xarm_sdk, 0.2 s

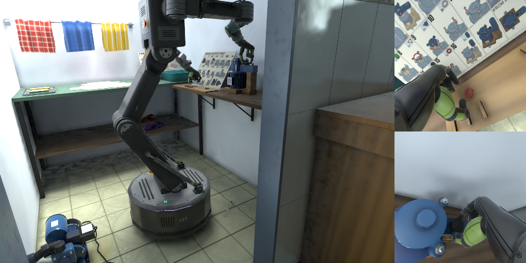R 560 25 959, 1 0 -100, 96 -27 1, 22, tips 14 20 124, 15 70 126, 6 45 63, -10 42 57, -22 41 51. L 380 480 792, -1 1 -100, -99 -15 0, 23, tips 16 -21 106, 17 -73 107, 6 -44 74, -10 -41 66, -21 -39 60. Base. Camera -316 -1296 1027, 35 88 -32, 93 -38 -3
right.set_servo_cartesian([559.9, 24.9, 958.6, 179.4, 0.1, 74.6])
right.set_gripper_position(195)
right.move_thumb(14.2, 20.4, 124.5)
right.move_index(14.8, 70.5, 125.5)
right.move_middle(6.2, 44.5, 63.3)
right.move_ring(-9.8, 41.7, 56.6)
right.move_little(-21.6, 40.8, 51.2)
left.set_servo_cartesian([380.4, 479.7, 791.5, 179.8, 0.4, -81.4])
left.set_gripper_position(202)
left.move_thumb(16.3, -20.5, 106.2)
left.move_index(16.8, -72.9, 107.2)
left.move_middle(6.4, -43.6, 74.0)
left.move_ring(-9.5, -40.6, 66.4)
left.move_little(-21.3, -39.2, 60.0)
base.move(0.0, 0.0, 0.0)

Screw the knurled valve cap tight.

right.set_servo_cartesian([561.1, 23.7, 957.4, 179.9, 0.3, 102.6])
right.set_gripper_position(260)
right.move_thumb(13.9, 16.3, 124.5)
right.move_index(14.7, 76.1, 125.6)
right.move_middle(6.2, 43.9, 68.9)
right.move_ring(-9.7, 40.1, 61.2)
right.move_little(-21.6, 39.7, 54.3)
left.set_servo_cartesian([380.4, 478.4, 792.1, 179.8, 0.5, -81.3])
left.move_thumb(16.3, -20.3, 106.2)
left.move_index(16.6, -73.4, 107.1)
left.move_middle(6.4, -43.6, 73.8)
left.move_ring(-9.5, -40.6, 66.5)
left.move_little(-21.2, -39.2, 60.1)
base.move(0.0, -0.1, 0.0)
